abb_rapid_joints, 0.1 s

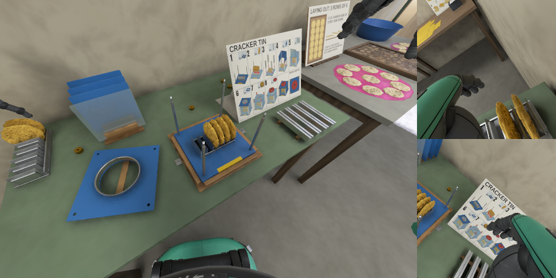R joints 68 79 -16 103 99 -96 -5, 443 -378 371, 1 1 -100, 87 49 1, 96, tips 15 -12 123, 21 106 124, 4 106 125, -13 107 122, -28 104 102. L joints 113 54 -121 56 73 -92 121, 553 584 127, 9 4 -100, 46 -89 1, 96, tips 15 18 120, 21 -112 121, 4 -113 122, -12 -113 118, -28 -109 99. Torso joints 212. Base. Head -7 42. Camera 152 -10 474, 61 -9 -78, -12 -99 2
T_ROB_R: MoveAbsJ [68.1,78.6,-15.8,103.1,98.7,-96.3,-4.9], vmax, fine, tool0;
T_ROB_R: g_MoveTo 96.0;
T_ROB_R: Set_thumb [15.0,-12.0,123.1];
T_ROB_R: Set_index [21.1,105.7,124.2];
T_ROB_R: Set_middle [4.0,106.3,125.3];
T_ROB_R: Set_ring [-12.5,106.7,121.6];
T_ROB_R: Set_little [-28.1,104.4,102.2];
T_ROB_L: MoveAbsJ [112.9,53.6,-120.6,56.2,73.2,-91.8,120.9], vmax, fine, tool0;
T_ROB_L: g_MoveTo 96.0;
T_ROB_L: Set_thumb [14.8,18.0,119.5];
T_ROB_L: Set_index [21.5,-112.3,120.6];
T_ROB_L: Set_middle [4.0,-112.6,122.3];
T_ROB_L: Set_ring [-12.2,-113.0,118.2];
T_ROB_L: Set_little [-28.1,-109.3,98.9];
Set_torso [211.5];
Set_base [0.0,0.0,0.0];
Set_head [-7.0,42.2];

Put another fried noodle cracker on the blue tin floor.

T_ROB_R: MoveAbsJ [68.2,78.5,-15.9,103.1,98.6,-96.3,-4.9], vmax, fine, tool0;
T_ROB_L: MoveAbsJ [108.7,52.2,-119.9,53.7,73.6,-89.0,121.7], vmax, fine, tool0;
T_ROB_L: Set_thumb [14.7,18.0,119.5];
T_ROB_L: Set_middle [4.1,-112.4,121.4];
T_ROB_L: Set_ring [-12.2,-113.1,118.2];
T_ROB_L: Set_little [-27.8,-109.4,97.8];
Set_base [-0.1,0.0,0.0];
Set_head [-7.0,42.1];
